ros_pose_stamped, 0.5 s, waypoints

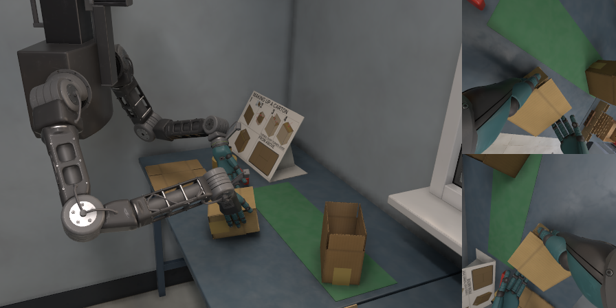R 500 -105 964, -5 99 -15, 28 -13 -95, 31, tips 56 104 74, 27 144 96, 5 155 100, -18 145 97. L 489 -9 963, 10 -99 -14, -25 -16 95, 31, tips 55 -104 75, 27 -143 97, 5 -156 99, -18 -145 97. Base. Camera 543 -1333 1652, -4 91 -41, 100 4 1
right_pose: {position: {x: 0.5001, y: -0.1052, z: 0.9645}, orientation: {x: -0.747, y: -0.126, z: -0.075, w: 0.649}}
right_gripper: {position: 0.0305}
right_thumb: {thumb_x: 0.0556, thumb_y: 0.1039, thumb_z: 0.0740}
right_index: {index_x: 0.0267, index_y: 0.1437, index_z: 0.0959}
right_middle: {middle_x: 0.0045, middle_y: 0.1551, middle_z: 0.1002}
right_ring: {ring_x: -0.0180, ring_y: 0.1452, ring_z: 0.0970}
left_pose: {position: {x: 0.4889, y: -0.0087, z: 0.9633}, orientation: {x: 0.751, y: -0.062, z: 0.122, w: 0.645}}
left_gripper: {position: 0.0308}
left_thumb: {thumb_x: 0.0553, thumb_y: -0.1039, thumb_z: 0.0747}
left_index: {index_x: 0.0267, index_y: -0.1433, index_z: 0.0974}
left_middle: {middle_x: 0.0047, middle_y: -0.1561, middle_z: 0.0987}
left_ring: {ring_x: -0.0176, ring_y: -0.1454, ring_z: 0.0966}
base: {forward: 0.0000, left: 0.0000, turn_left: 0.000}

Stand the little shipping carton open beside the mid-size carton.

right_pose: {position: {x: 0.4788, y: -0.1144, z: 0.9902}, orientation: {x: -0.681, y: -0.227, z: -0.207, w: 0.665}}
right_gripper: {position: 0.0309}
right_thumb: {thumb_x: 0.0557, thumb_y: 0.1039, thumb_z: 0.0740}
right_index: {index_x: 0.0267, index_y: 0.1438, index_z: 0.0965}
right_middle: {middle_x: 0.0035, middle_y: 0.1553, middle_z: 0.0959}
right_ring: {ring_x: -0.0180, ring_y: 0.1451, ring_z: 0.0971}
left_pose: {position: {x: 0.4735, y: -0.0033, z: 0.9884}, orientation: {x: 0.684, y: -0.203, z: 0.225, w: 0.663}}
left_gripper: {position: 0.0276}
left_thumb: {thumb_x: 0.0554, thumb_y: -0.1043, thumb_z: 0.0750}
left_index: {index_x: 0.0272, index_y: -0.1460, index_z: 0.0935}
left_middle: {middle_x: 0.0046, middle_y: -0.1490, middle_z: 0.1060}
left_ring: {ring_x: -0.0176, ring_y: -0.1449, ring_z: 0.0978}
base: {forward: -0.0001, left: 0.0000, turn_left: 0.000}
